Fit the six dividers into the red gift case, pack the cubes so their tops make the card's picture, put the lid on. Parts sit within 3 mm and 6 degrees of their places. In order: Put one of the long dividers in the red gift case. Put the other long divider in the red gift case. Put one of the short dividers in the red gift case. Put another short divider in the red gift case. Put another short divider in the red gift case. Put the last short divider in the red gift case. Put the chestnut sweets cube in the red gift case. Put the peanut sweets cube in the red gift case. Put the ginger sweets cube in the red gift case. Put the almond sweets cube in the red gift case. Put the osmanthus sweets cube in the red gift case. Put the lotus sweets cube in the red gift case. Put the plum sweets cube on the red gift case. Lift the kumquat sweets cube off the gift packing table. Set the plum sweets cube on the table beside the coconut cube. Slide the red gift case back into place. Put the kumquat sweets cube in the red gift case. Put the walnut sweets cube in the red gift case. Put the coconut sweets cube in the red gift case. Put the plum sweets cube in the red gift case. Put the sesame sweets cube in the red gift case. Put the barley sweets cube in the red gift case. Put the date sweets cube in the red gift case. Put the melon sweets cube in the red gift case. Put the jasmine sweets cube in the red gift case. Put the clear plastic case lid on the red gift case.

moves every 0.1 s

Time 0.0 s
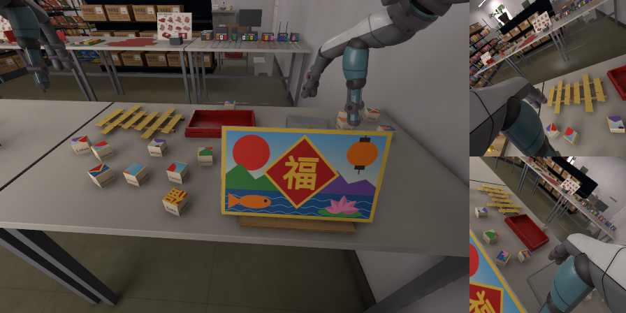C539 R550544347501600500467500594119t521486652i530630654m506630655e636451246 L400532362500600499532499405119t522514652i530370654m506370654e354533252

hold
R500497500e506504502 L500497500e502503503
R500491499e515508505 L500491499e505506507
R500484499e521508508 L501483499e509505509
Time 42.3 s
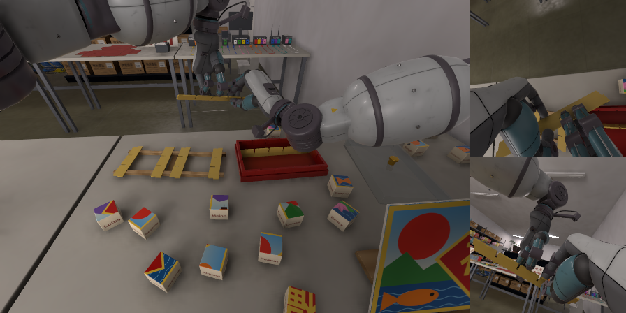C539 R500557390445549568493417555000t522549653i530567654m506568654e634510311 L486559385522580444554442439013t524466634i526420636m509445580e426509302

Rt504532485
hold
R500500499
hold
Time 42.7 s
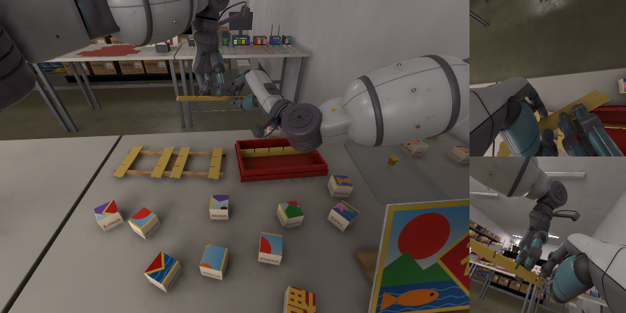C539 R500557391446549568493417555000t523549653i536565654m507567654e634510311 L486559385522580444554442439013t524466634i526420636m509445580e425509302

hold
L500499501t500497499i501504499
Lt500500499i500501500
L500499502t500501500i500499500
L500499501
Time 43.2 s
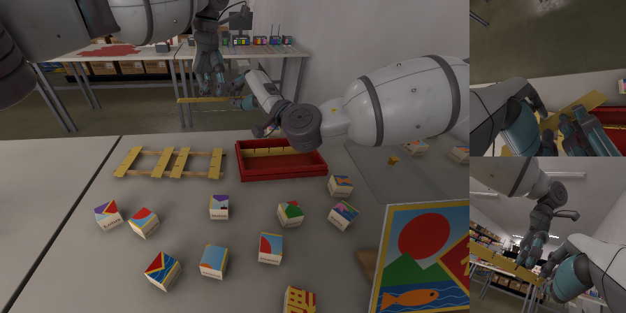C539 R500557391446549568493417555000t523549653i536565654m507568654e634510311 L486559385522580444554442439014t524467633i526420636m509445580e426509302

Lt500502500i499496500m500500502
L500498501t500504500i499494500m500501507
L498492505t500503500m500500507
L496485510501501500500t500501500i500498499m500500508
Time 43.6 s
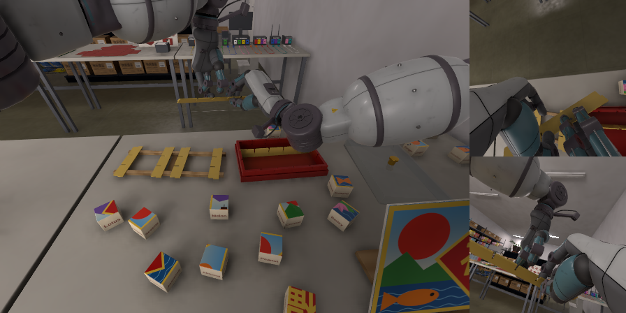C539 R500557390445549568493417555000t523549653i536565654m507568654e634510311 L485557387522580444554442439020t524470634i525414636m509445586e427509303

Rt503532485i493480490m500488494 L494480514502504500500m500500506
R502500499499501500500 L494481514503510500500m500500505
R510503495495502497500 L497493506505518500500
R520507491490504493500 L500506497508525499500e477499494
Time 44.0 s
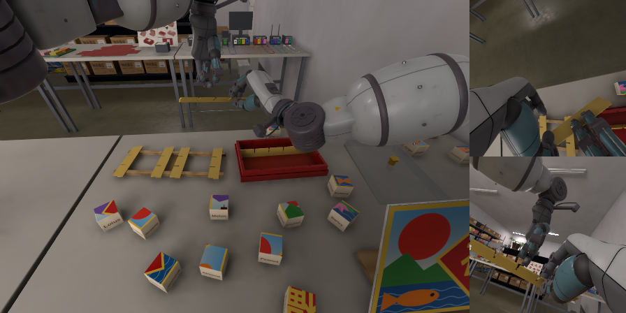C539 R503558389448554566492419559000t522550653i532566654m506568654e635510310 L483552390513583445541445427020t524470633i525414635m509445592e430506302

R532512486484506489500e527497473 L502514490509528499500e468502491
R539514482480507487500e529496467 L502515489509528498500e466504492
R544517480477508486500e526489466 L503518488508527498500e469509492
R545517480477508485500e518482469 L503518489507526498500e470511492
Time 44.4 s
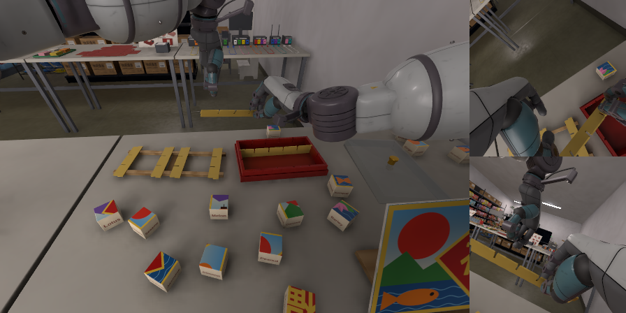C539 R517564383463575555487437577000t522550653i532566654m506568654e645508298 L483558387496588453512453412020t524470633i525414635m509445592e417508300

R545517480476509484500 L502517489507527497500e471512493
R547519480475509483500e507473476 L501518489507528497500e470515491
R548521480474509483500e502471480 L501519487508529496500e468518492
R546526482475509484500e497474487 L501521486507530495500e469524490
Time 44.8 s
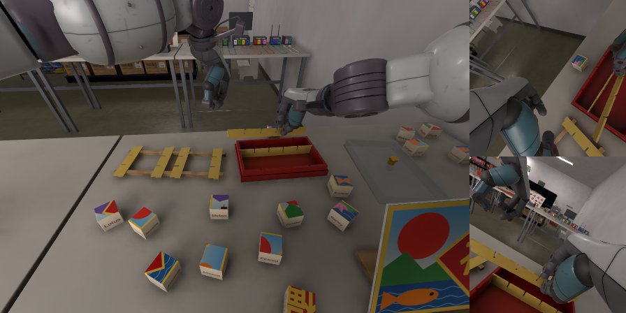C539 R539575372488596524487474596000t522550653i532566654m506568654e650500288 L484567382482593468470464411020t524470633i525414635m509445592e406514296

R538527486480508486500e493477496 L501519487506531494500e470525490
R523528492488505490500 L501521487505531493500e474528491
R510523498494502495500 L501521487505531492500e476530491
R503514500498501498500 L500521487504531491500
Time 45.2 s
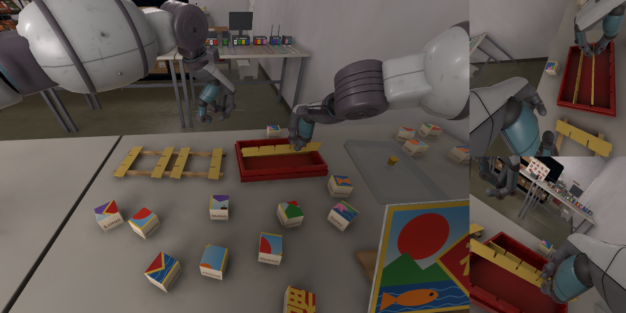C539 R547586368499600509490491599000t522550653i532566654m506568654e649496287 L484575378481597485432475431020t524470633i525414635m509445592e395524292

L499521488503531491500
R500500500 L499521488502531491500
L500521488502531491500e491535495
L500521488502531491500e495533497
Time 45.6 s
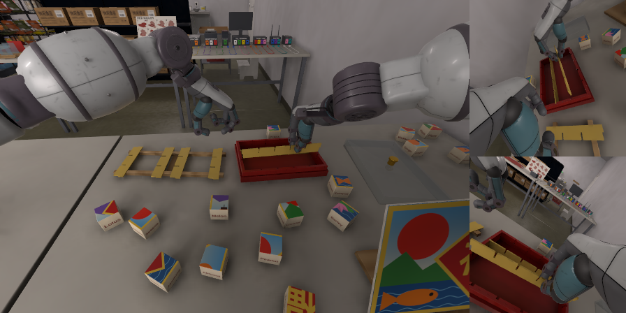C539 R547586368500600509491491599000t522550653i532566654m506568654e648495288 L485582374487599494409486462020t524470633i525414635m509445592e389539290

L499523488502531491500e498534497
L499526489501529491500e502534498
L499530492501523493500
L499529496500513496500
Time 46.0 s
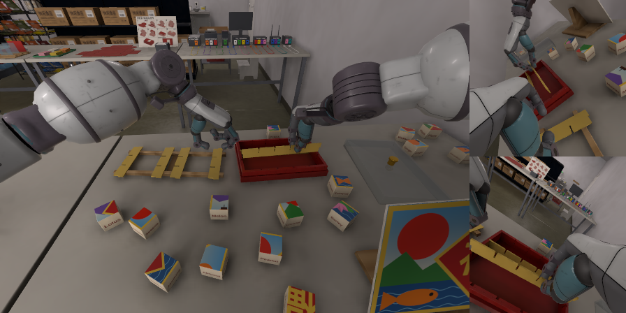C539 R547586368500600509491491599000t522550653i532566654m506568654e648495288 L485594369499600501400499503020t524470633i525414635m509445592e389552289

L500523499500505499500
Rt505532485m501488493 L500511500
hold
hold
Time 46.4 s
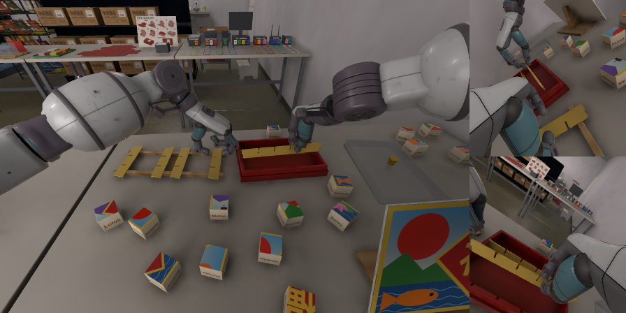C539 R547586368500600509491491599000t522550653i532566654m506568654e648495288 L485598369500600500400500505020t524470633i525414635m509445592e390556288

hold
R500503500500502502500 L500506498499500500500
R500506499500503503500 L500510497
R500509499500502504500 L500512498
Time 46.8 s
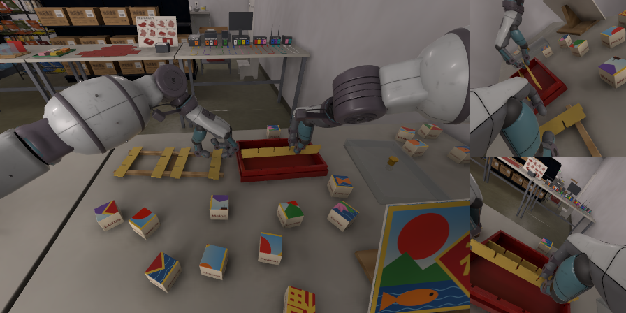C539 R547587368498600509493490599000t522550653i532566654m506568654e649496288 L485600369500600499400500505020t524470633i525414635m509445592e389558288

R501509500500501504500 L500509500
R502508500 L500506500
R503505500
R502503500
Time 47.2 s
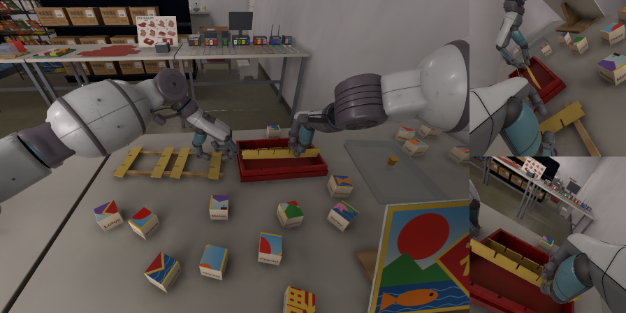C539 R548590368494599509494490599000t522550653i532566654m506568654e650500287 L485603368500600499400500505020t524470633i525414635m509445592e389559288

R500503500500500498500
R498504500500500496500
R497504500501500496500
R498503500
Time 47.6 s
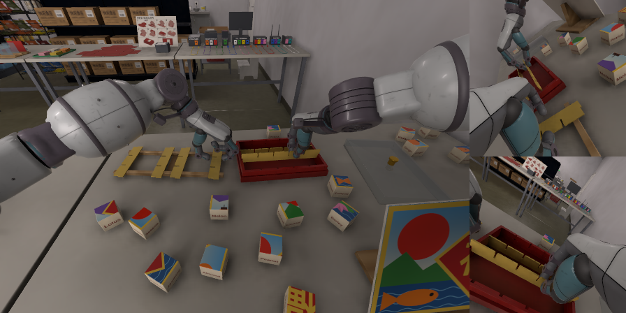C539 R548592368499599510494490599000t522550653i532566654m506568654e648498290 L485603368500600499400500505020t524470633i525414635m509445592e390559288

R500501500500500499500
hold
R500500500
hold
R500501500 L500501500
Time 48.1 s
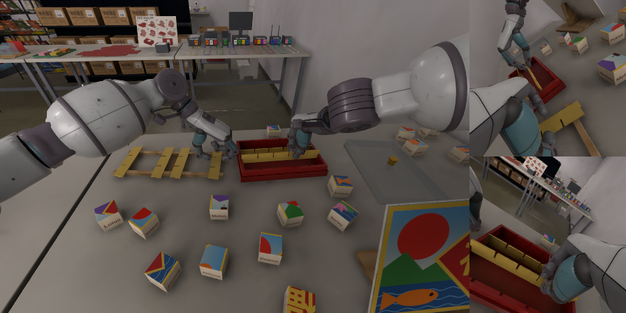C539 R548592368499600510494490599000t522550653i532566654m506568654e647497290 L485603368500600499400500505020t524470633i525414635m509445592e390559288

R500503500 L500503500
R500506500 L500505500
R500507500 L500506500
R500506500 L500505500
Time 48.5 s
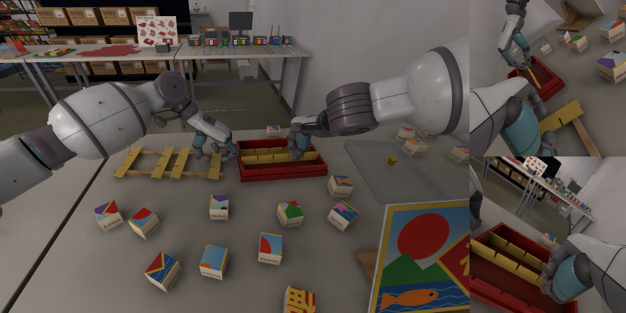C539 R548594368499600510494490599000t522550653i532566654m506568654e647498291 L485605368500600499400500505020t524470633i525414635m509445592e390560288

R500506500 L500504500e500497501
R500506500 Le500497501
R500506500 L500501500
R500505500
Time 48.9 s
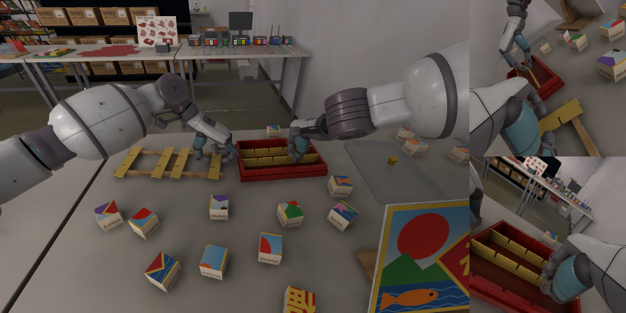C539 R548597368499600510494490599000t522550653i532566654m506568654e647499292 L485606368500600499400500505020t524470633i525414635m509445592e389560288

R500503500
hold
Rt506532485i496478490
hold
Rt506531486m500489494
Rt502515495i497490496m500495498 Lt500496500i500504500
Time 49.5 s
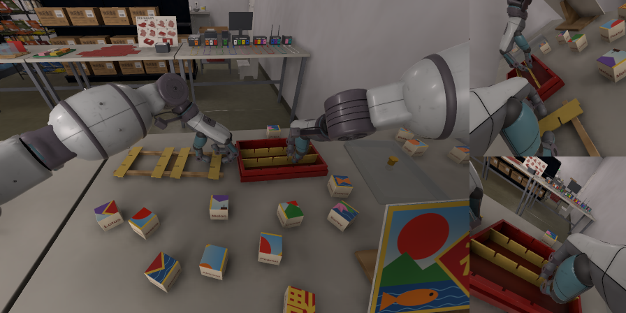C539 R548597368499599510494490599000t523549653i533566654m506568654e647499292 L485606368500600499400500505019t524470633i525414635m509445592e389560288

R499500500t499500500i499500500m501500500 Lt500495500i500505500
R499499500i500501500m500501500
Rt500500499 Li500505500
R500500500t500500499i500501499m500501499 Lt500502500i500500501
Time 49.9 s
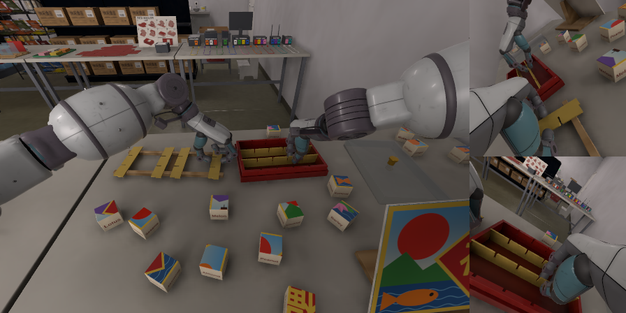C539 R547597368499600510494490599001t522547653i533568655m506569654e646499292 L485606368500600499400500505013t524466634i526419636m509445592e389560288

Rt500499499i500501499m500501499 Lt500501499i500502499
Rt500495500i500506500m500506500 Lt501499498i501502498m500500497
Rt500490500i499511500m500509501 Lt501497499i501504499m500501496
R500493500t500489501i498512501m500510501 L500494500m500500496
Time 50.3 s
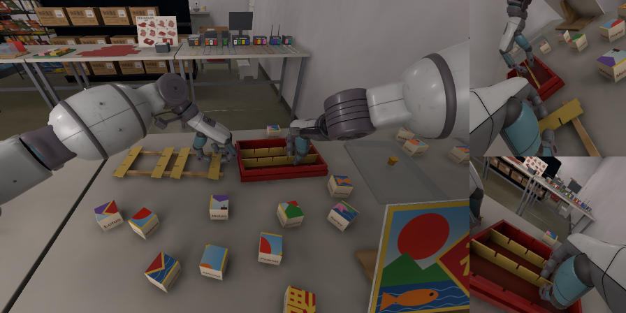C539 R547597368499600510494490599016t522540653i532576654m506577654e646499292 L485606368500600499400500505013t525466633i526420635m509446589e389560288

R500482500 L500484500t500497499m500500496
R499469501497500500500t499497500i498503500 L501473500500499500500i500504499m500500496
R498458503492501501500 L503465499500497500500t499497499
R496455506485503502500e489472495 L507464497502492499500i501505498e492481498
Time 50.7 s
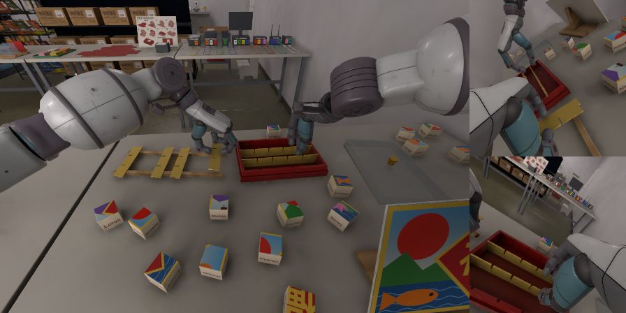C539 R547584368498600503495497600026t521535653i530581654m506581654e646493289 L486594368500600500400500502013t524466633i526420636m509446585e389556288

R493459508478504502500e487484505 L512469495504485497500e485484492
R492464509474504502500e485496517 L516473494506481495500e480487488
R491463511469504503500e481502525 L521475493507476493500
R491460512466505504500e472494529 L524474492509473493500
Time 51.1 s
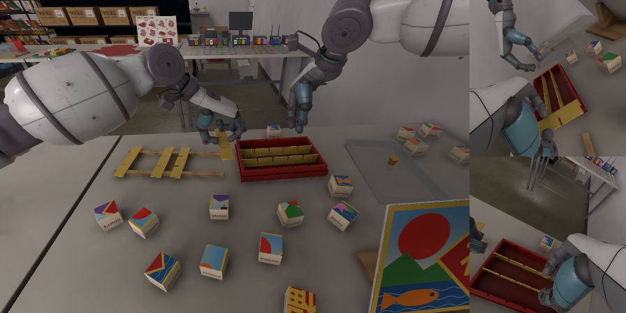C539 R544567370493594465500535594026t521535653i530581654m506581654e641489294 L493583366505600509404507473012t524466633i526420636m509446585e383549284

R490459511465505504500e463487531 L526475490509471492500
R489459510466505504500 L526475489509471492500e491493493
R489463507466505504500 L526476489509471492500e500509499
R489468504468504504500 L528476489510471492500e509512506
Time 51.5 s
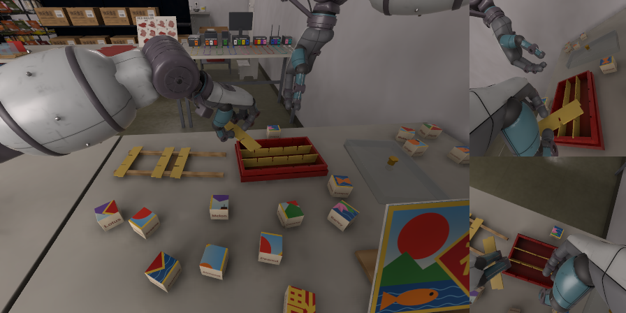C539 R539550371484567428501573568026t521535653i530581654m506581654e626485306 L503573363507597523424521439012t524466633i526420636m509446585e379546282

R491484495476503502500 L529476490510470492500
R494499486486502501500 L529475490510470492500
R497505486 L530474490510470493500
L529475490510470493500
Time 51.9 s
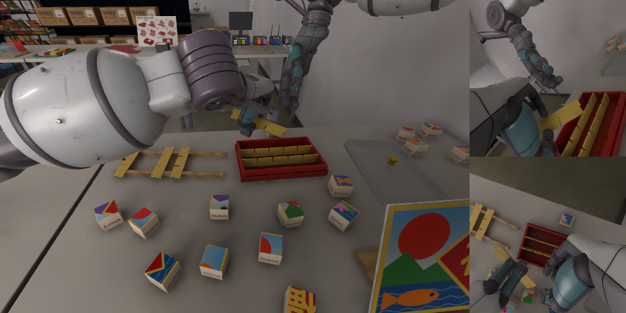C539 R536547366482554418501584554026t521535653i530581654m506581654e620485310 L514563360505592538457537417012t524466633i526420636m509446585e388548289

L525479492509473494500e543493527
L519484494507479496500e536482522
L511490497504488498500e522481513
L505496498
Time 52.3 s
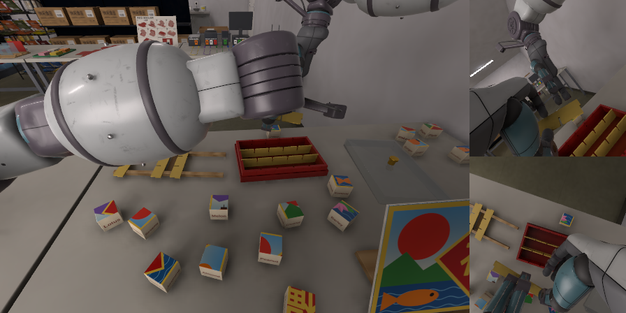C539 R536548366482553417501584554026t521535653i530581654m506581654e620485310 L521557358500589546481545413012t524466633i526420636m509446585e401543297

hold
L499501500500499501500
hold
hold
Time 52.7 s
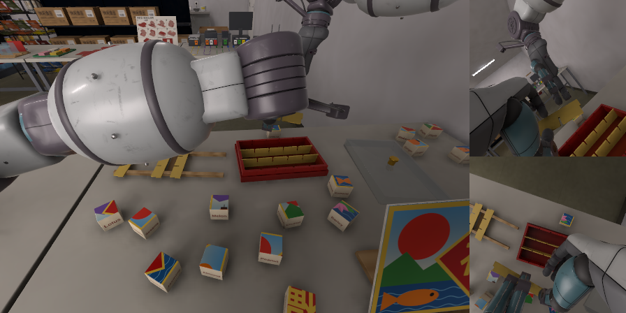C539 R536548366482553417501584554026t521535653i530581654m506581654e620485310 L521557358499589546481545413012t524466633i526420636m509446585e402543297

R500506494497501501500t500503500i500498500m499497500
R499511487495501502500t500504500i500496500m499495500
R498513484t500504500m500495500
R497511485498500501500t500504500i500496500m500495500
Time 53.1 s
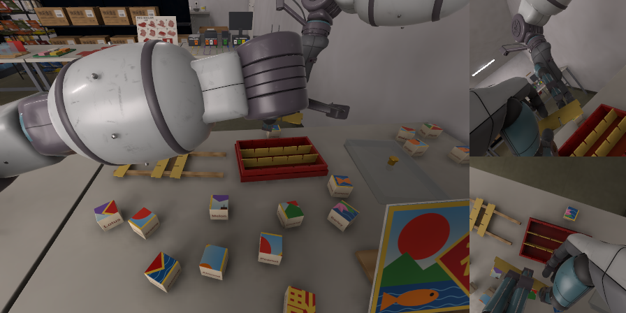C539 R535551362480549415500586550018t521539653i530577654m506576655e622487310 L521557358499589546481545413012t524466633i526420636m509446585e402543297

R497508486i500496500m500495500
R498507488t500503500i500496500m500495500
R499503494t500503500i500496500m500495500
Rt500503500i500496500m500495500
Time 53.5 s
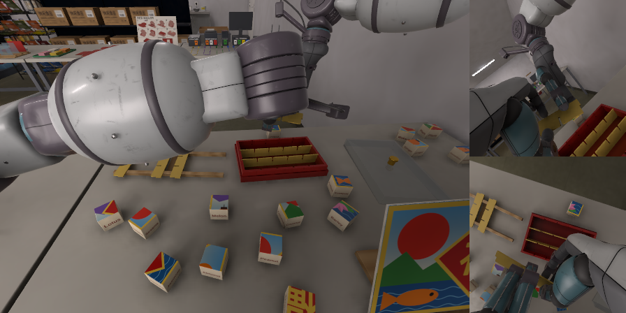C539 R535554358480549415500587550008t522543653i530573654m506570655e625488309 L521557358499589546481545413012t524466633i526420636m509446585e402543297

Rt500503500i500496500m500495500
Rt500503500i500495500m500495500
Rt500503500i500495500
Rt500504500i500495500m500499499
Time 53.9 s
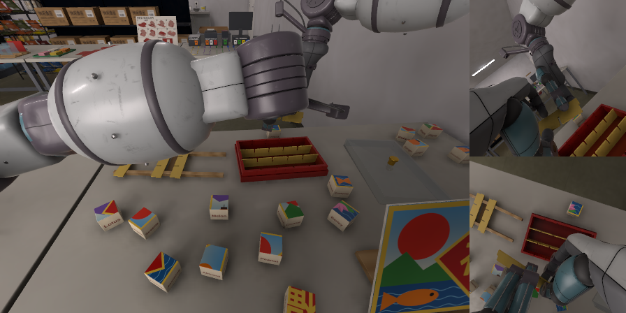C539 R535553358480549415500587550001t522545653i530567655m505566655e625488309 L521557358499589546481545413012t524466633i526420636m509446585e402543297

Rt500505498i500497498m500497498
Rt502518493i499489495m501493496
Rt503529487i499482491m501488494
R500500500t504531486i499480491m501488494
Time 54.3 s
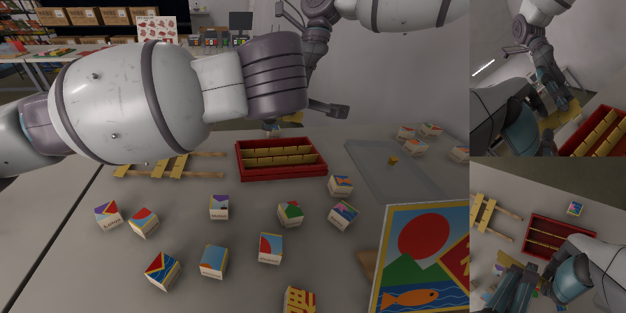C539 R535553358480549415500587550000t522548652i529566654m505565654e625488309 L521557358499589546481545413012t524466633i526420636m509446585e402543297

Rm501488494
hold
Ri504481491
Lt500499500i500503499
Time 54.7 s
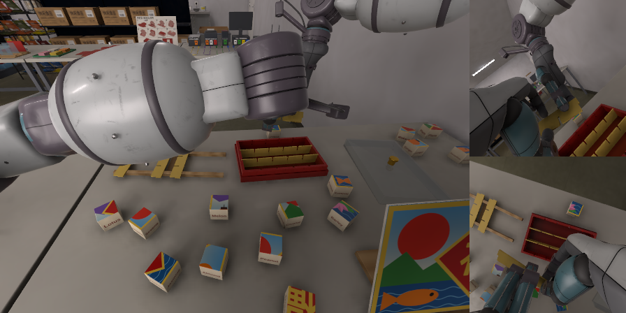C539 R535554358480549415500587550000t523548652i531565654m506565654e625488309 L521557358499589546481545413012t524466633i526420636m509446585e402543297

L500499500t501500500i500501500
Lt501501500i500499500
hold
Lt500502500i500498500
